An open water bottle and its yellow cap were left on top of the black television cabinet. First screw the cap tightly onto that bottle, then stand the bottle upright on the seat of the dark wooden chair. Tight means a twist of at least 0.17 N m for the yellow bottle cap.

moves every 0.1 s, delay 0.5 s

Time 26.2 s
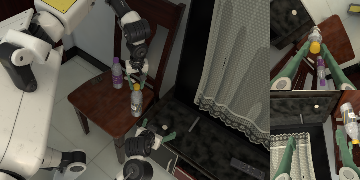C550 R530729390539563568413501549124e452724293 L502723447500600502401500486031e467614497

L490516509501497500500
L496513504
L499510501500499500500
L500508500
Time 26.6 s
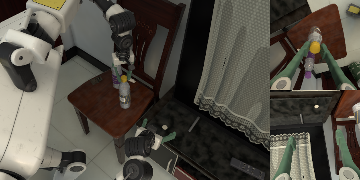C550 R530729390539563568413501549124e452724293 L486724461499600502405500469031e446620509

L500504500500500500500
L500500500
hold
hold
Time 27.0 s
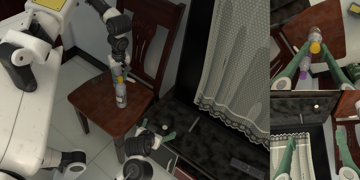C550 R530729390539563568413501549124e452724293 L482731465499600503406500465031e440625512

L500501500500499500531
hold
L499501500500499500500
hold
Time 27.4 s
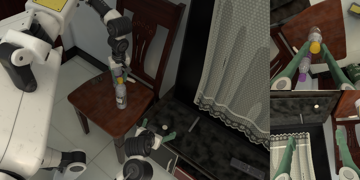C550 R530729390539563568413501549124e452724293 L482733465499600503407500464031e440626512

L500500500
hold
hold
hold
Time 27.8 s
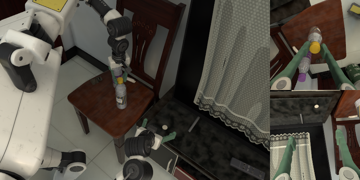C550 R530729390539563568413501549124e452724293 L482733465499600503407500464036e440626512

L500494500500500500523
L500484500
L501473496
L503464490e503483497
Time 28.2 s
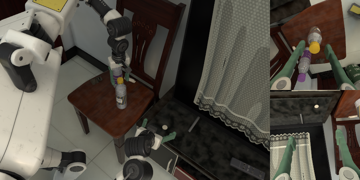C550 R530729390539563568413501549124e452724293 L482733465499600503407500463062e440626512

L507466480e517478492
L511476468e533477486
L511486465e538480483
L510491471
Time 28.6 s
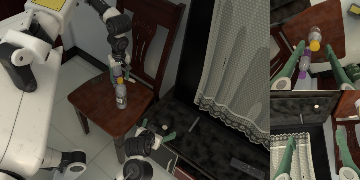C550 R530729390539563568413501549124e452724293 L482729465499600503407500463065e439626512

R500500500 L506495482
L502498492
hold
hold
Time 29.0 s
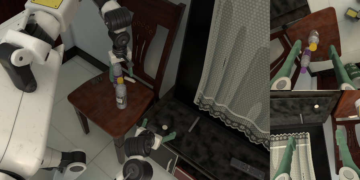C550 R530729390539563568413501549124e452724293 L485716455499600503407501463085e446618509

hold
hold
R500500500
hold
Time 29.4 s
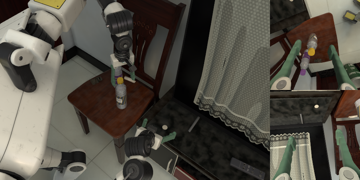C550 R530729390539563568413501549124e452724293 L487715448499600503407500463085e455613504

hold
hold
hold
hold
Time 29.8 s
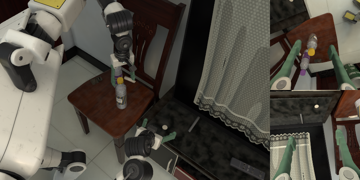C550 R530729390539563568413501549124e452724293 L487715448499600503407500463085e455613504

hold
hold
hold
hold
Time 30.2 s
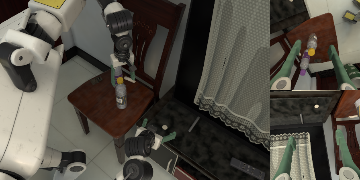C550 R530729390539563568413501549124e452724293 L487715448499600503407500463085e455613504

done
